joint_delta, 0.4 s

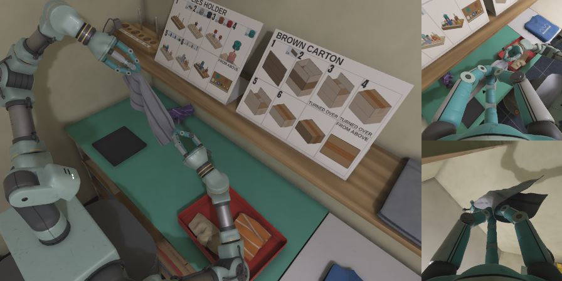R joints 55 19 -51 100 -40 30 -26, 492 114 355, 1 91 41, -86 21 -46, 0, tips 0 -4 148, 9 7 148, -6 4 148. L joints 151 58 -100 91 -81 95 -88, 449 261 566, 55 -54 -64, -36 -84 40, 0, tips 0 5 147, 6 -3 148, -7 -8 148. Torso joints 294. Base. Camera 47 -437 1043, 53 46 -71, 70 -71 6

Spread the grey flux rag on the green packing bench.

R617591385523475480615541t500529479i464478468m533481468 L424606508557534450404542t500472480i466519468m534524468 B500500500
